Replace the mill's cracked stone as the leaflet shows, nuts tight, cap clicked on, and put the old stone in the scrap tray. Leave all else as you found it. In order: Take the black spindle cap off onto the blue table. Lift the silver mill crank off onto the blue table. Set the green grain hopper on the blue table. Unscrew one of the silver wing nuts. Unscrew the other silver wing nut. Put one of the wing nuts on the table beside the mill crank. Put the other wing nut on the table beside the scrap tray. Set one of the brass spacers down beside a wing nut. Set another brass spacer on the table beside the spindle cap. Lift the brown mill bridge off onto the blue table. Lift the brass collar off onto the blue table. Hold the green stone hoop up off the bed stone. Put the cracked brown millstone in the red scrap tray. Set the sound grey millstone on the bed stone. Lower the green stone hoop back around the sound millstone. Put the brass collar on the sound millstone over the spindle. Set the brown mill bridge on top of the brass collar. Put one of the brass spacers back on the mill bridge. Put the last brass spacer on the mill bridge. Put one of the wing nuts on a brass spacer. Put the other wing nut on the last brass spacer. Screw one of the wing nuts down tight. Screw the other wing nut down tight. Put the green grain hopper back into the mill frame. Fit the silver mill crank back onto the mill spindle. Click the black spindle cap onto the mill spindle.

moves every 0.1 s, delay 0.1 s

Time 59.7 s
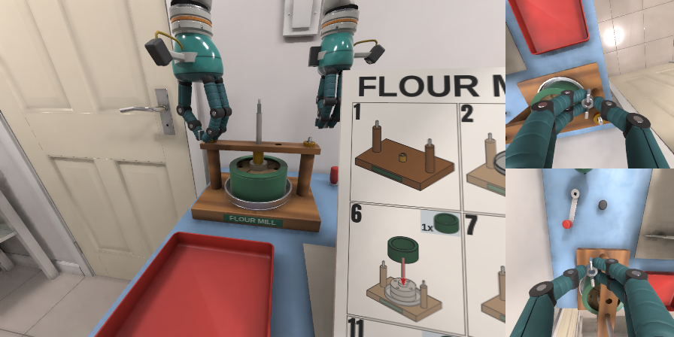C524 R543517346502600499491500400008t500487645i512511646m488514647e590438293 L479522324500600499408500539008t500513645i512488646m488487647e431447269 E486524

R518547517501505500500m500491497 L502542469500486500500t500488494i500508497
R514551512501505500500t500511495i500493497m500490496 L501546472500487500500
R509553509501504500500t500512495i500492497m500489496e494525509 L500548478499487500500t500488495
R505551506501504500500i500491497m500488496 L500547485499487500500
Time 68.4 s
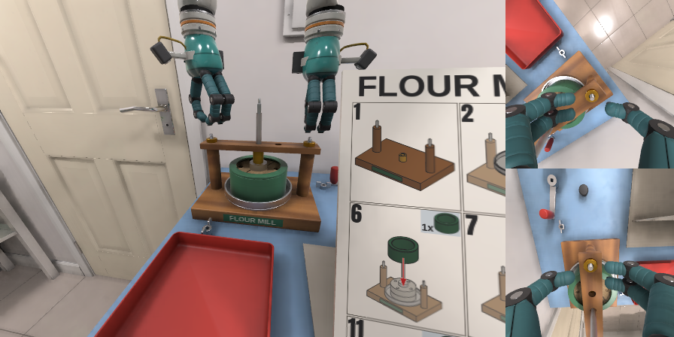C524 R530517334502600500485500401037t500472630i512527630m488527630e586434292 L478516340501600499439501579037t500528630i512474631m488474631e447455273 E486524

L499506501500502500500
L500504501
L500502501500501501500
hold
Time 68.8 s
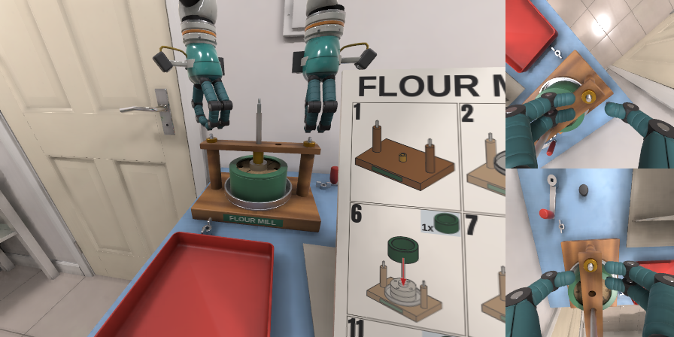C524 R530516334502600500485500401037t500473630i512527630m488527630e586434292 L478518341501600499441501581037t500528630i512474631m488474631e448457273 E486524

hold
hold
R500506500 L501505500
R500512500 L501510500
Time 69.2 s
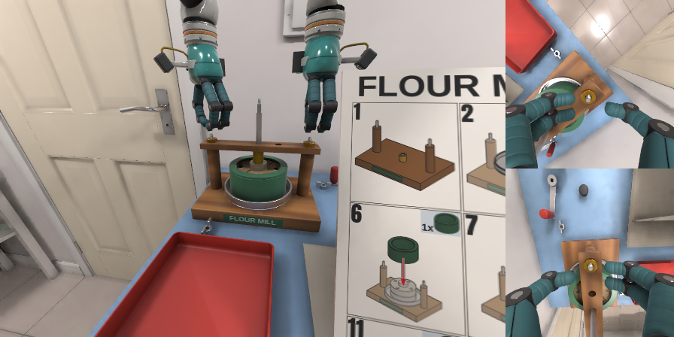C524 R530517334502600500485500401037t500473630i512527630m488527630e586434292 L478519341500600499441501581037t500528630i512474631m488474631e449457273 E486524

R500515501 L501515500
R500514501t500503500i500496500m500496500 L500514500t500496500i500504500m500504500
R500511500t500504500i500495500m500495500 L500511499t500495500i500505500m500505500
R501507499t500504500 L500507500i500505500m500505500
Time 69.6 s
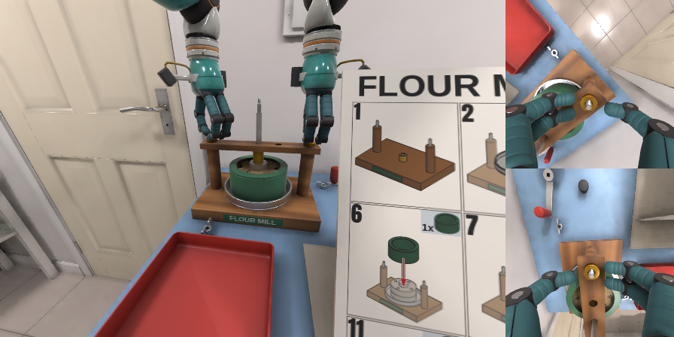C524 R530523334502600500485500401032t500475630i512524630m488524630e585437293 L479525341500600498441501581032t500525630i512476631m488477631e448460273 E486524

Rt500503500i500495500m500495500 Lt500497500i500505500m500505500
Rt500502500i500495500m500495500 Lt500498500i500505500m500505500
Rt500502500i500495500 L500500500t500497500i500505500m500505500
Rt500503500i500495500m500495500 Lt500497500i500505500m500505500
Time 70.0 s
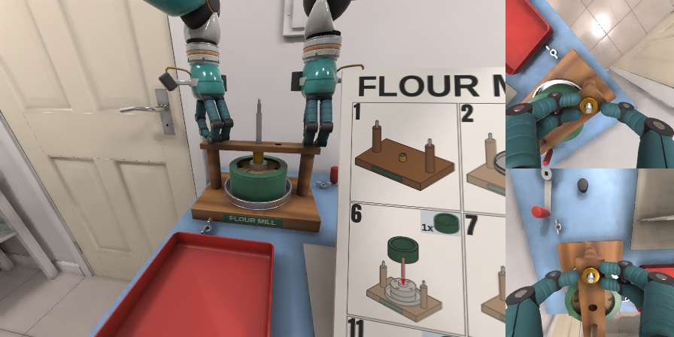C524 R531524334502600500485500401024t500478630i512518630m488519630e586437293 L479526341500600499441501581023t500522630i512482631m488482631e448460273 E486524

Rt500504499i500495500m500495500 Lt500496500i500505500m500505500
Rt500504499i500495500 Lt500496500i500505500m500505500
Rt500504500i500495500m500500501 Lt500499500i500500499m500505500
R500500501t500504500i500495500m500501500 Lt500499499i500501499m500501499
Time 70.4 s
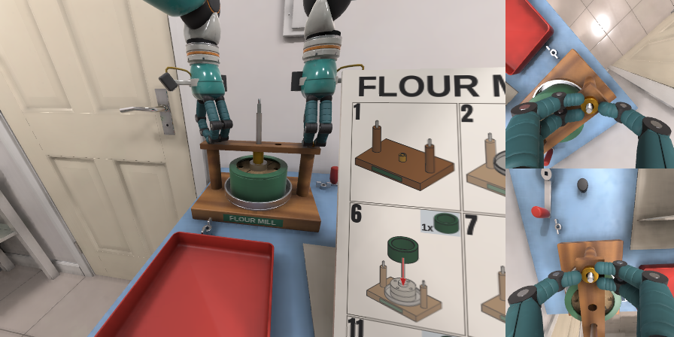C524 R530524334502600500485500401016t500481629i512514631m488516631e586437293 L479526341500600499441501581017t500519630i512485631m488486631e448460273 E486524

Rt500500499i500499499m500498499 Lt500497497i500503498m500502498
Rt500501498i500498498m500496498 Li500503499
R499497500t500501498i500497497m500495497 L500496500t500496498i500504499m500503498
R499492501t500502499m500495498 L500492500t500497499
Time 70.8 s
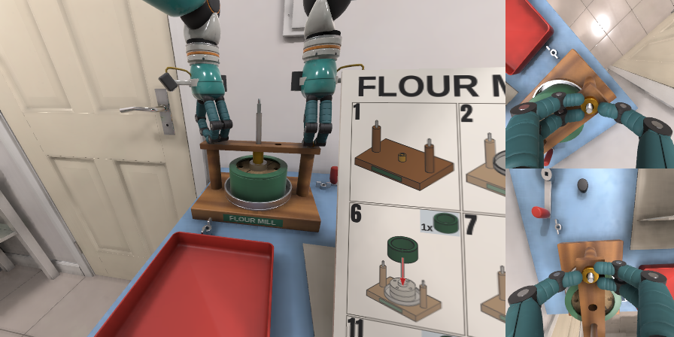C524 R530523334502600500485500401015t500482628i512513630m488516631e585437293 L479525341500600498441501581016t500519629i512485631m488486631e448460273 E486524

R500488501 L500489501
R500487501 L500488501i500504498m500504498
R500488501 L500489501i500505498
R500491501i500498499 L499492500t500497499
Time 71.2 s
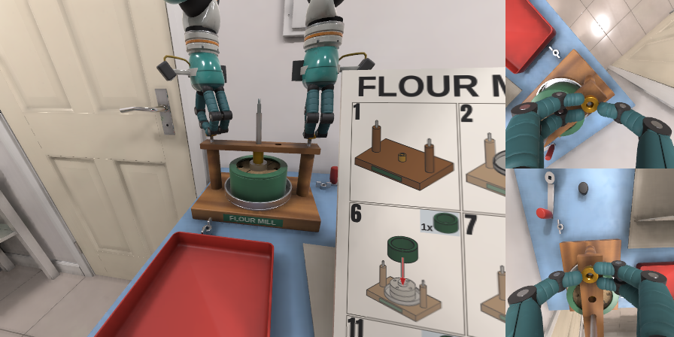C524 R530518334502600500485501401015t500482629i512512630m488516631e586435292 L479520341500600499441501581015t500519629i512485631m488487630e449458273 E486524

Rt500503499i500498500 L500496500
Lt500496498m500503499
hold
hold
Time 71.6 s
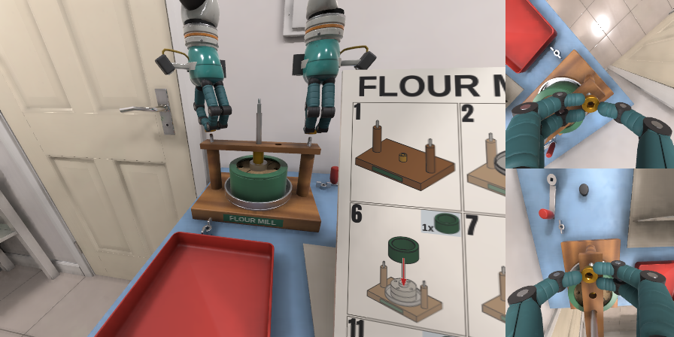C524 R531517334502600500485500401015t500481629i512512630m488516631e586435292 L479519341500600499441501581015t500519630i512486631m488487630e449457273 E486524

R501494500 L497495499
R504489499 L491490498
R511491498 L481493493
R519501496 L474502488
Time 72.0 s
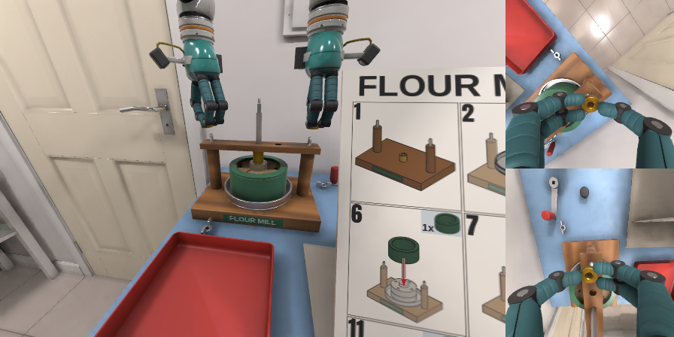C524 R533514333502600500485501401015t500481629i512512630m488516631e589433291 L475517340500600499441501581015t500519630i512486631m488487630e443454272 E486524

R528515496e520503493 L475515483
R534526495e523507493 L484525478
R535535495e523513495 L498535474
R534540495e520516497 L510543474
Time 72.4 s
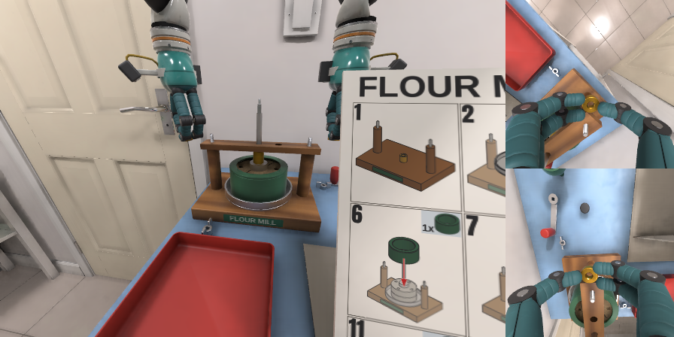C524 R546524332502600500485500401015t500481629i512512630m488516631e598436288 L468527330500600499441501581015t500519630i512486631m488487630e428454270 E486524

R530543496e516517499 L516546478
R526546496e511518501 L516547483
R520548497 L511543491
R514546498 L506534497501500499500
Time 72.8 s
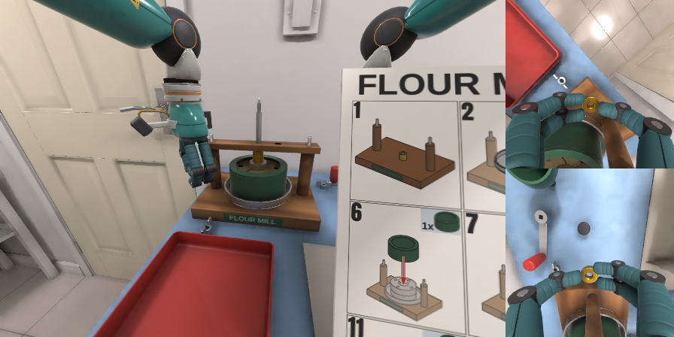C524 R557544330502600500485501401015t500481629i512512630m488516631e603444288 L474546323500600499441501581015t500519630i512486631m488487630e428462271 E486524

R508541498t500504498m500495498 L501527498
R503531499i500498499 L500517500
R500521500t500505498 L500509501
R500516500t500503498i500499499m500496498 L500507500
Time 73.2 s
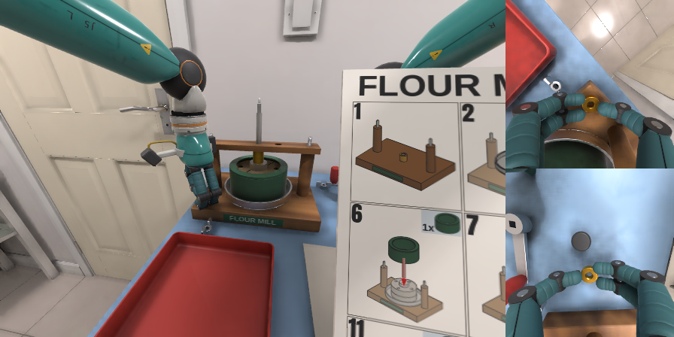C524 R559558330503600500485500401015t500481629i512512630m488515631e601452292 L474554323501600499441501581015t500519629i512486631m488487631e429467271 E486524

R500510500 Li500505497
R500506500
Rt500503499
R500502500m500495498
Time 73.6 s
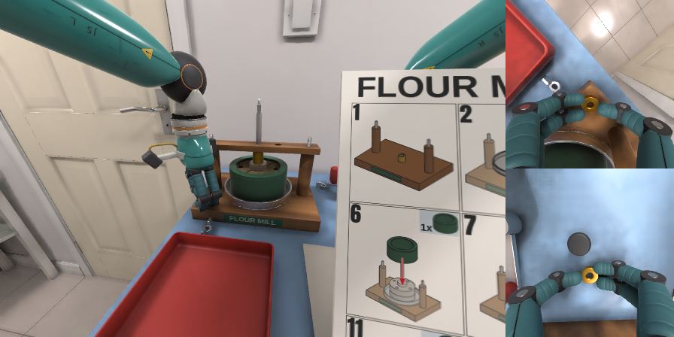C524 R559561330502600501485501401015t500482628i512512630m488516631e600453293 L474554323501600500441501581015t500519628i512485631m488487631e429467271 E486524

Rt500504499i500498499
Ri500497499m500494497
Rt500503499i500498499m500495498 Lt500497500i500504498
R501501500t500501500i500499500m500498500 L499502500t500499500i500502499m500501500
R501499500t500499500i500501500m500501500 Lt500501500i500499500m500499500
Rt500498500i500503500m500502500 L499501500t500502500i500498500m500498500
Rt500496500i500504500m500504500 Lt500504500i500496500m500496500
Rt500495500i500505500m500505500 Lt500505501i500495500m500495500
R500498500t500495500i500509500m500506500 L500498500t500505501i500493500m500491500
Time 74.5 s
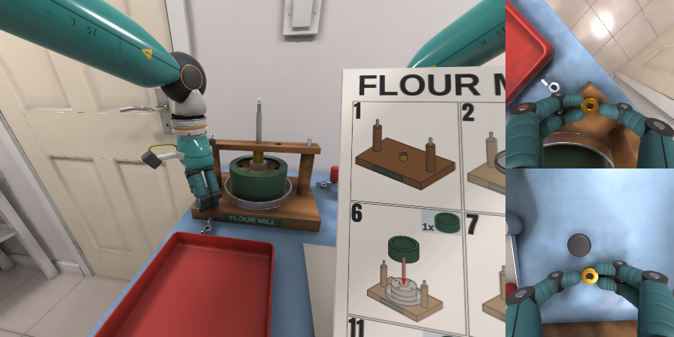C524 R560560330502600500485501401021t500479628i512515630m488518631e601453292 L474555323501600499441501581021t500521628i512483631m488484631e429467271 E486524

R500494500t500497501 L500494500t500503501m500493500
R500489500 L500489500
R500485500 L500485500
R500484500e502489496 L500483500
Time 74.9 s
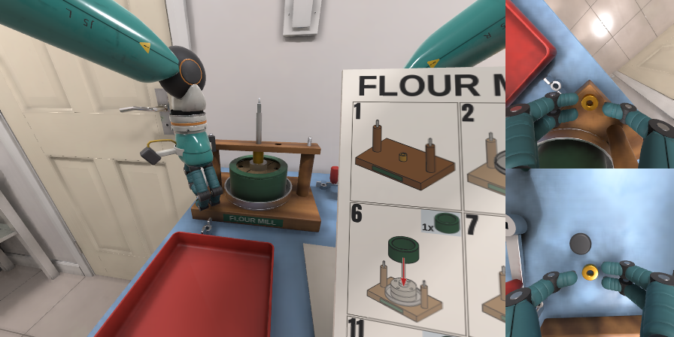C524 R560557330502600500485501401031t500475629i512523630m488523631e602451291 L474551323501600499441501581031t500525629i512477631m488477631e428465271 E486524

R500486500 L501486500
R500491500 L500491499t500499500
R500496500 L500496500
hold
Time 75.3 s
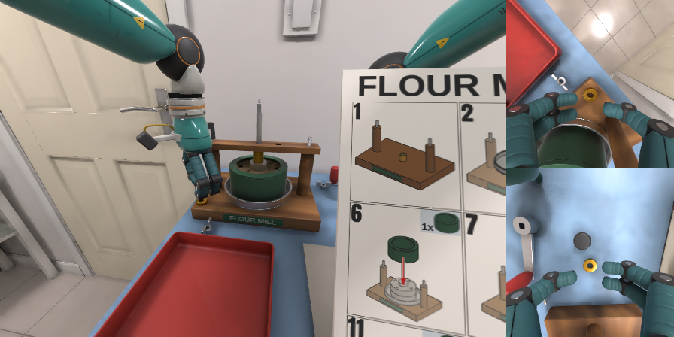C524 R560552330502600500485501401031t500475629i512523630m488523631e603448290 L474546323501600499441501581031t500525629i512477631m488476631e427462271 E486524

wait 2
Rt500498503i500502503m500502502
Rt500489511i500513511m500513510
R500500500t500470517i500531517m500531516
Rt500460514i500538514m500539514
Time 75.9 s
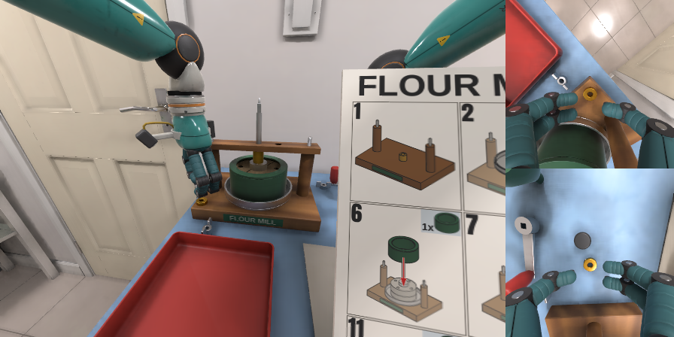C524 R560552330502600500485501401045t500469637i512531638m488531637e603448290 L474546323501600499441501581031t500524629i512477631m488476631e427462271 E486524

Rt500463505i500533506m500533506
Rt500477499
Ri500511499m500512499
Rt500496499i500506499m500507499
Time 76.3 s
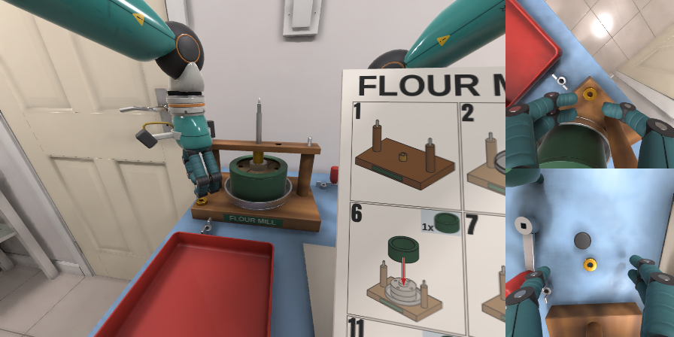C524 R560552330502600500485501401124t500427646i512569648m488568647e603448290 L474546323501600499441501581031t500524629i512477631m488476631e427462271 E486524

hold
Lt500504502i500496502m500497502
Lt500521510i500479510m500479510
Lt500549510i500449511m500449511
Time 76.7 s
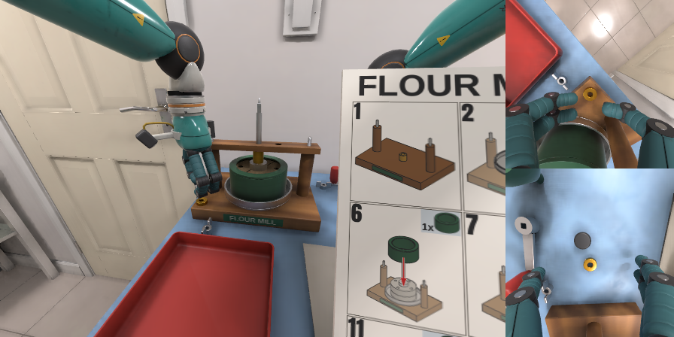C524 R560552330502600500485501401126t500425645i512574647m488574647e603448290 L474546323501600499441501581034t500526630i512475632m488475632e427462271 E486524

Lt500563499i500432498m500432498
Lt500557486i500442487m500442487
hold
hold
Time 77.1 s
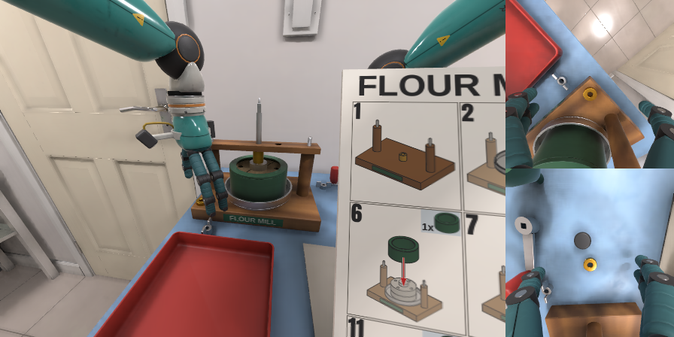C524 R560552330502600500485501401126t500425645i512574647m488574647e603448290 L474546323501600499441501581126t500593632i512405634m488405634e427462271 E486524

hold
Lt500502499
R500496500t500509500i500492500m500492500 L499497499t500492508i500510506m500510506
R499489500t500512500i500488500m500488500 L497491497502500498500t500488510i500513508m500513508e491489496
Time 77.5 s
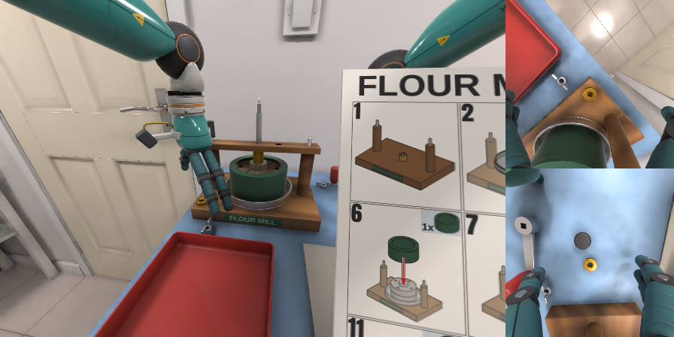C524 R560551330502600500485501401126t500427646i512572647m488572647e603448290 L474546323501600499441501581126t500600627i512400630m488401631e427462271 E486524

R498480501t500511500m500489500 L494481495504500495500t500488510i500513508m500513508
R497472501t500509499i500490499m500490499 L490471492506500492500t500488509i500511508m500511508
R495468500t500507500i500490500m500489500 L487462489507500489500t500498502i500501500m500501500
R492467501t500506500i500489500m500489500 L485456488508500488500t500494503i500504502m500504502
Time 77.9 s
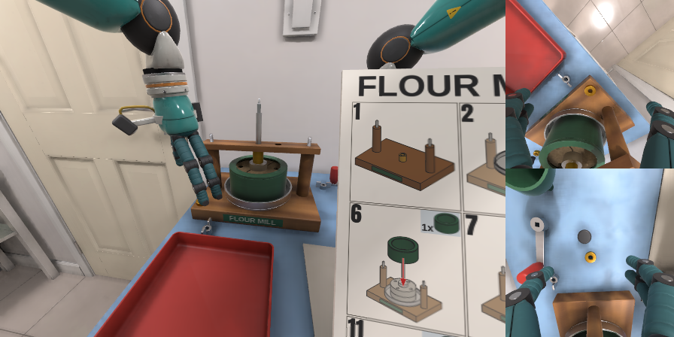C524 R558540330502600500485501401099t500441646i512557647m488557647e604443287 L471534320511599508441500581126t500586639i512414639m488415640e414453264 E486524

R489468501t500506500i500489500m500488500 L485454487508500488500t500499501i500502501m500502501
R487470502t500507500i500489500m500489500 L486455487508500488500t500496503i500505503m500504503
R484471503t500507500i500489500m500489500 L487461489507500489500t500494503i500506503m500506503
R480473503t500508500i500489500m500489500e488488502 L490470492506500491500t500499501i500501501m500501501
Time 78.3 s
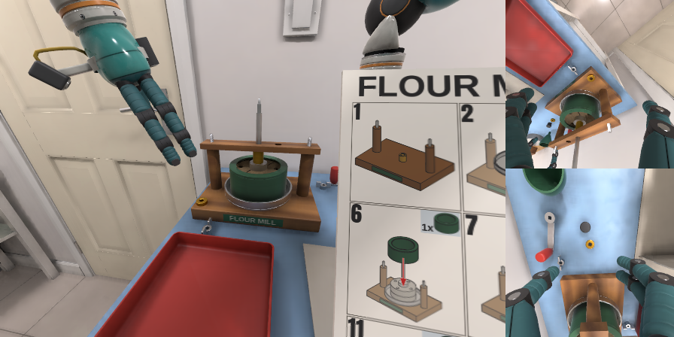C524 R553527331502600500485501401079t500448646i512544647m488544647e603438286 L465515315528594520441501581126t500583641i512418641m488418641e397445251 E486524

R478475503t500508500i500495500m500495500e484486503 L493480495504500494500t500498501
R476478504t500509500i500495500m500495500e483490505 L496487497502500496500t500496502i500500501m500501501
R473480504t500509500e481492506 L497492498501500498500t500501499i500500501m500499500
R471483504t500498500i500499500m500499500 L499497499
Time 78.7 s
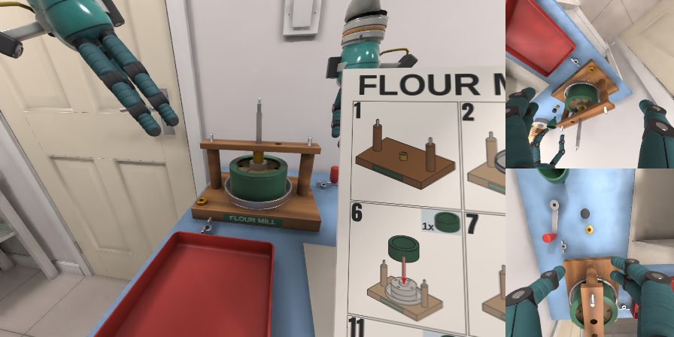C524 R542517332502600500485500401062t500458646i512537647m488537647e596433288 L463508313534591524441501581126t500580642i512418642m488418642e392444245 E486524

R470485504t500502499i500495499m500495499 Lm500499500
R469489504t500504500i500499500m500499500
R469492505t500504500i500498500m500498500
R468494505t500507500i500496500m500497500
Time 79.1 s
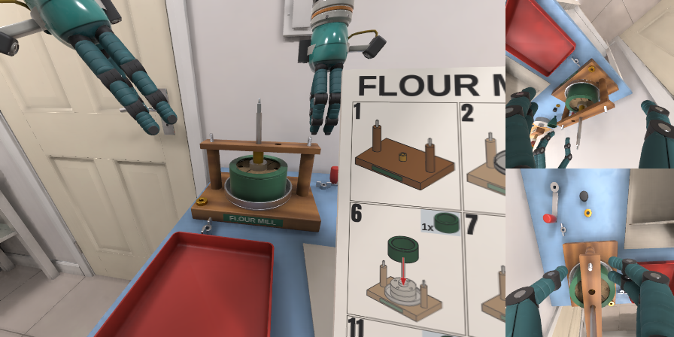C524 R529512334502600500485500401057t500461646i512535647m488535647e585432291 L463508313534591524441501581126t500583640i512417642m488417642e392444245 E486524

R468499505t500501500i500499500m500501500
R469504504t500501500i500501500
R474509504i500503500
R483512503
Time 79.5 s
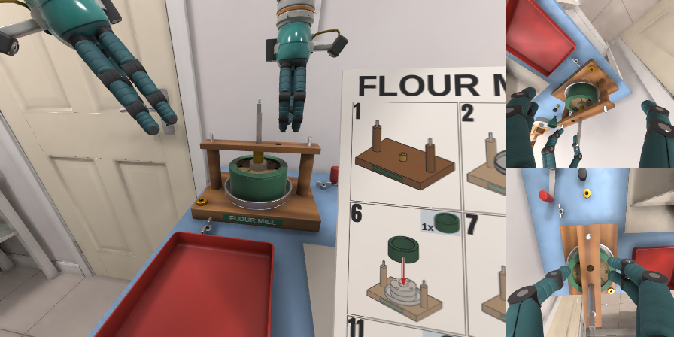C524 R516513335502600500485500401054t500463646i512534647m488535647e574434295 L463508313534591524441501581126t500583640i512417642m488417642e392444245 E486524

R492512501
R497508500
R499505500
hold
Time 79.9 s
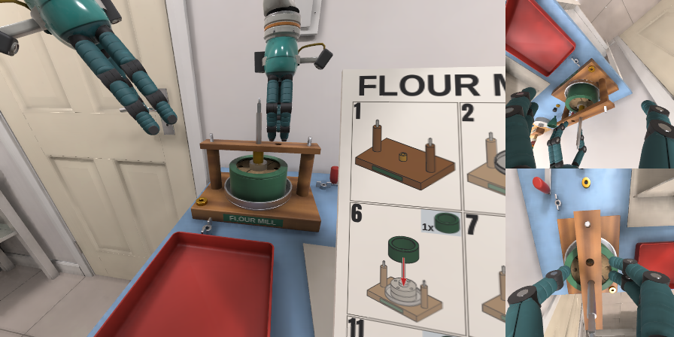C524 R514517336502600500485500401055t500463646i512536647m488535647e572436296 L463508313534591524441501581126t500583640i512417642m488417642e392444245 E486524

hold
hold
R500505500
R500511500
R500514500
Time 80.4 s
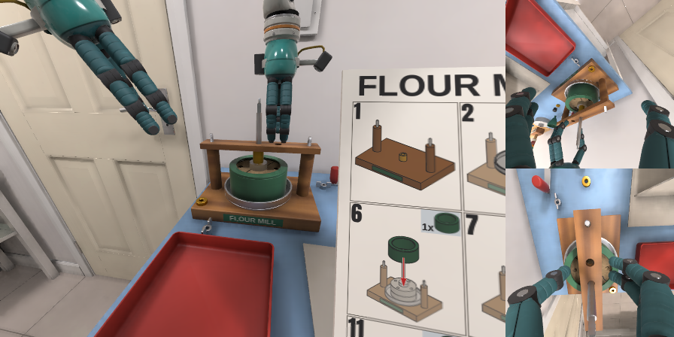C524 R514518336502600500485500401055t500463646i512536647m488535647e572437297 L463508313534591524441501581126t500583640i512417642m488417642e392444245 E486524

R500513500t500504500i500496500m500496500e497503501
R500510500t500505500i500495500m500495500
R500506500t500505500i500495500m500495500
Rt500505500i500495500m500495500
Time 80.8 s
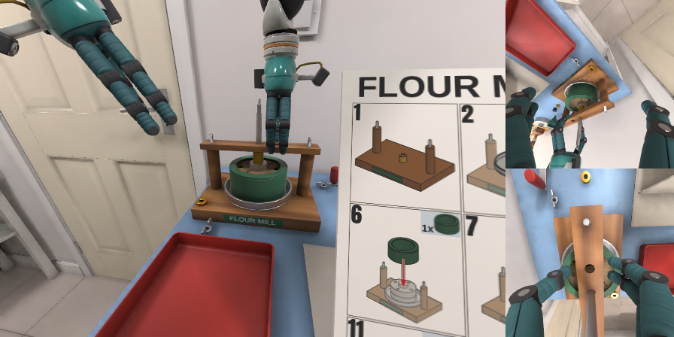C524 R514523336502600500485500401048t500467646i512532647m488532647e571439297 L463509313534591524441501581126t500583640i512417642m488417642e393444245 E486524

Rt500505500i500495500m500495500
Rt500505500i500495500m500495500
Rt500505500i500495500m500495500
Rt500505500i500495500m500495500
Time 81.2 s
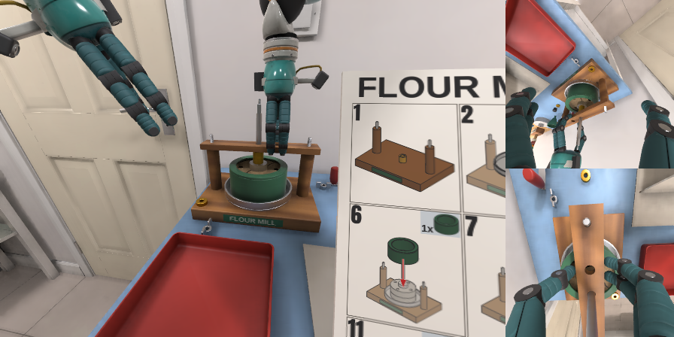C524 R514524336502600500485500401038t500472646i512527647m488527647e571439297 L463509313534591524441501581126t500583640i512417642m488417642e392444245 E486524

Rt500506498i500495499m500495499
Rt500520493i500486496m500486496
Rt500531486i500476491m500476491
Rt500534483i500473489m500473489
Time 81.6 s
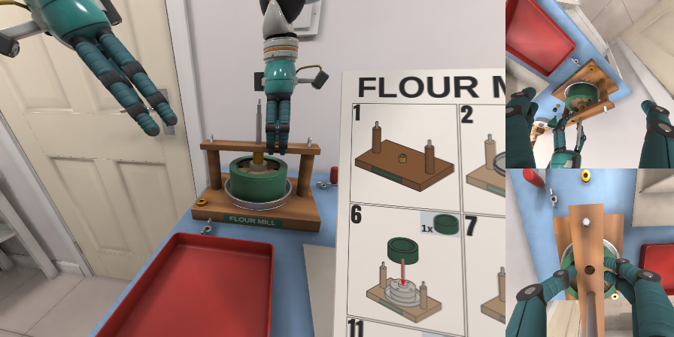C524 R514524336502600500485500401034t500475645i512526647m488526647e571439297 L463509313534591524441501581126t500583640i512417642m488417642e392444245 E486524

Rt500534484i500472489m500472489
R500498500t500533484
R500495500
R500487500
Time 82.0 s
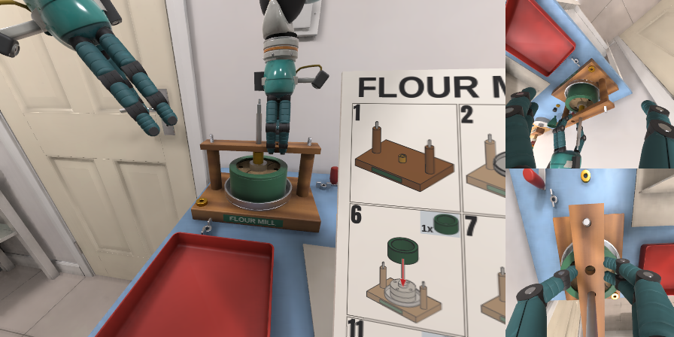C524 R514523336502600500485500401033t500475645i512525646m488526646e571438297 L463509313534591524441501581126t500583640i512417642m488417642e392444245 E486524

R500481500
R499476500
R499475500
R500475500
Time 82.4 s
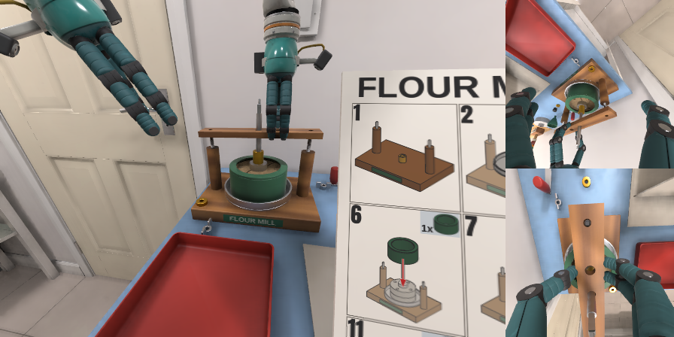C524 R514514336502600500485500401033t500475645i512525646m488526646e572435295 L463509313534591524441501581126t500583640i512417642m488417642e392444245 E486524

R500474500
R500474500
R500474499
R500478499
